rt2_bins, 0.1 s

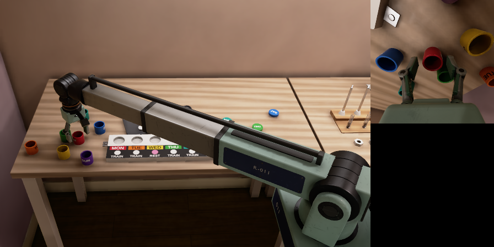R 808 -514 886, 0 0 -100, 77 64 0, 62. Base. Camera 467 568 1842, -5 -77 -64, -100 4 3

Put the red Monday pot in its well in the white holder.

0 128 128 128 128 128 128 162 128 128 128
